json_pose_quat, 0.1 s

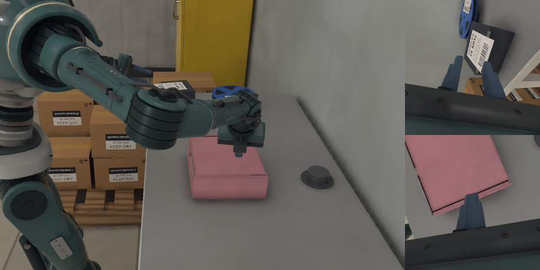R 457 -337 161, 32 41 -85, 79 -61 1, 0. L 510 330 123, 90 -29 -33, -33 6 -94, 32. Base. Camera -168 -1109 743, 48 73 -48, 85 -53 5
{"right": {"position": [0.457, -0.337, 0.161], "rotation": [0.114, -0.863, -0.428, -0.244], "gripper": 0.000}, "left": {"position": [0.510, 0.330, 0.123], "rotation": [0.330, -0.493, 0.650, -0.476], "gripper": 0.032}, "base": [0.000, 0.000, 0.000]}

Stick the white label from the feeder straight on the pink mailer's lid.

{"right": {"position": [0.457, -0.337, 0.162]}, "left": {"position": [0.524, 0.328, 0.094], "rotation": [0.354, -0.465, 0.628, -0.514]}}
